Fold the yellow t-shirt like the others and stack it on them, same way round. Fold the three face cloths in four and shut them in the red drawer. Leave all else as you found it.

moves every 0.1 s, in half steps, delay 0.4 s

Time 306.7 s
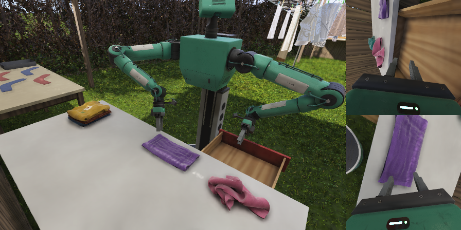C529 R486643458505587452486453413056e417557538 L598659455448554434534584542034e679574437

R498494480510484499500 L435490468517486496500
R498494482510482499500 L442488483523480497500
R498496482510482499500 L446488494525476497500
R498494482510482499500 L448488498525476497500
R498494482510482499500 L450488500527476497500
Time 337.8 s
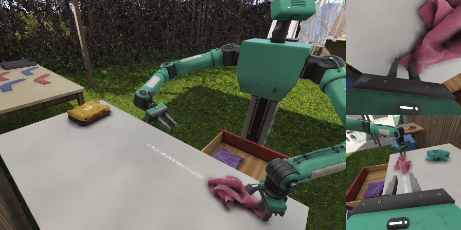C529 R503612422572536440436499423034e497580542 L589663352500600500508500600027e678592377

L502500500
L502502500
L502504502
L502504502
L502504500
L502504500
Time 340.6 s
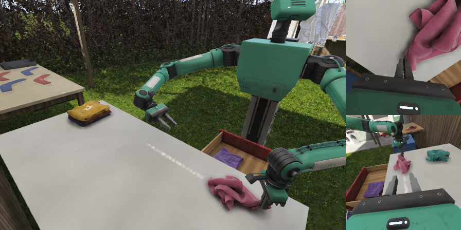C529 R503612422572536440436499423034e497580542 L587651355498600500510500599004e680590376

L486422512502508504500e485468492
L484422512502508504500
L480422514501510506500
L480424516501510506500
L480424516503510506500
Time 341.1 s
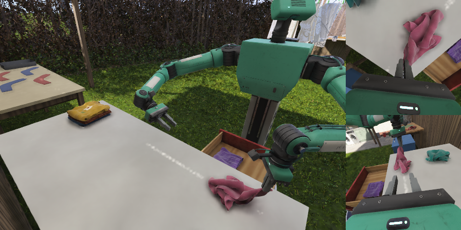C529 R503612422572536440436499423034e497580542 L584630357495600501516500599004e680581373

L480424518503510506500
L480424518501510506500
L480424516501510506500
L478426517502510504500e470462500
L476426519501510506500
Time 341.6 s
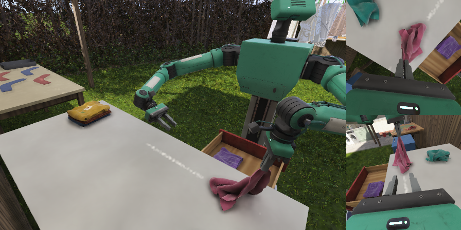C529 R503612422572536440436499423034e497580542 L578607361489599504526499597003e675572371

L473426521501510506500
L469430522501510506500
L465432524501512506500
L462434528503516506500
L460436529503518504500
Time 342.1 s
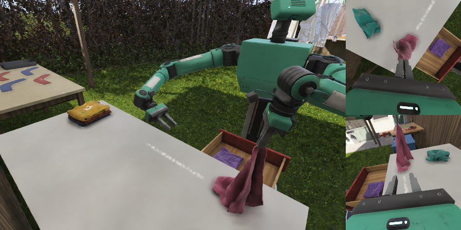C529 R503612422572536440436499423034e497580542 L571588365484599506534500594003e669564371

L456440531503518504500
L453444535503516506500
L452448534501516506500
L452450532501518506500
L456454531503516504500e448462528
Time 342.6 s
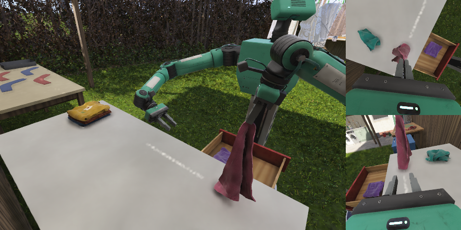C529 R503612422572536440436499423034e497580542 L559569373481597512548499588003e655554375

L460458529503514504500
L469464522502510504500
L480474518502508504500
L493486509
hold
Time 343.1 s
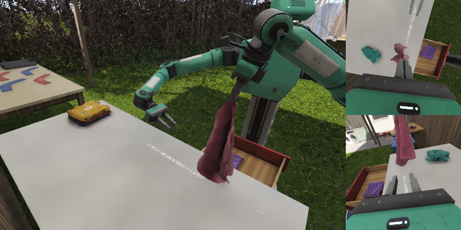C529 R503612422572536440436499423034e497580542 L546557381479596517560499580003e643546380

L504498498
hold
hold
L504498502
hold
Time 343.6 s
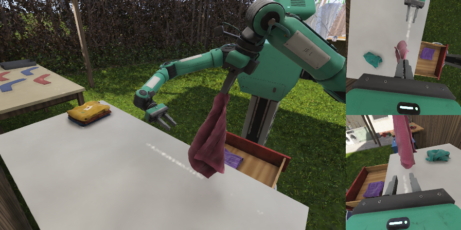C529 R503612422572536440436499423034e497580542 L542553384477596519564500577003e638542384

hold
hold
hold
hold
hold
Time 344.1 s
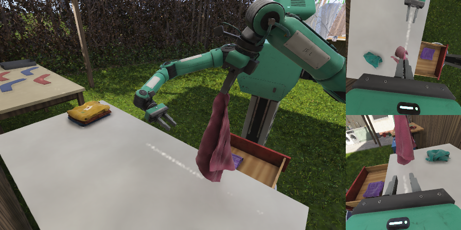C529 R503612422572536440436499423034e497580542 L542553384477596519564500577003e638542384

hold
hold
hold
hold
hold
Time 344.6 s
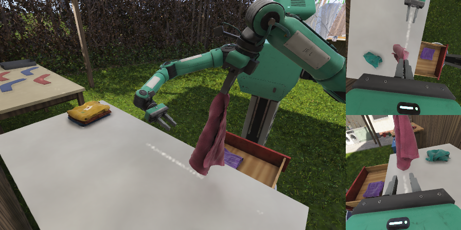C529 R503612422572536440436499423034e497580542 L542553384477596519564500577003e638542384

hold
hold
hold
hold
hold
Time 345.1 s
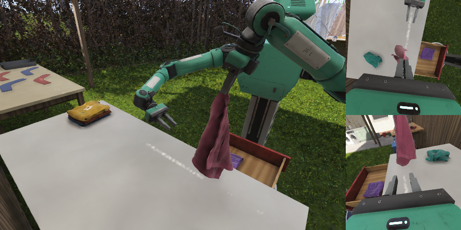C529 R503612422572536440436499423034e497580542 L542553384477596519564500577003e638542384

hold
hold
hold
hold
hold
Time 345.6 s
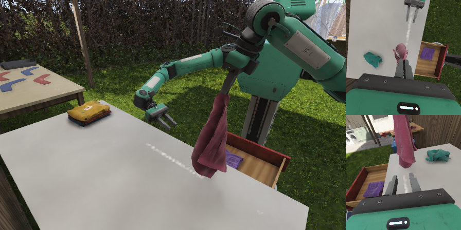C529 R503612422572536440436499423034e497580542 L542553384477596519564500577003e638542384

hold
hold
hold
hold
hold
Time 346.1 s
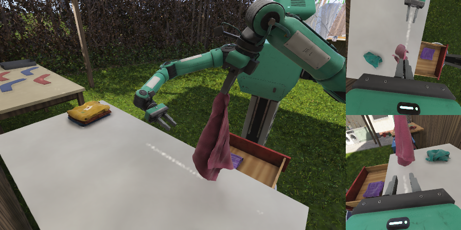C529 R503612422572536440436499423034e497580542 L542553384477596519564500577003e638542384

hold
hold
hold
hold
hold
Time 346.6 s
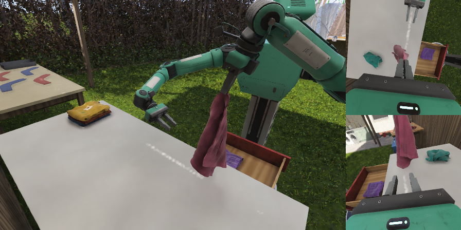C529 R503612422572536440436499423034e497580542 L542553384477596519564500577003e638542384

hold
hold
hold
hold
hold
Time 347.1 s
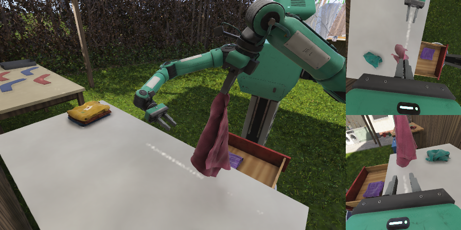C529 R503612422572536440436499423034e497580542 L542553384477596519564500577003e638542384

hold
hold
hold
hold
hold
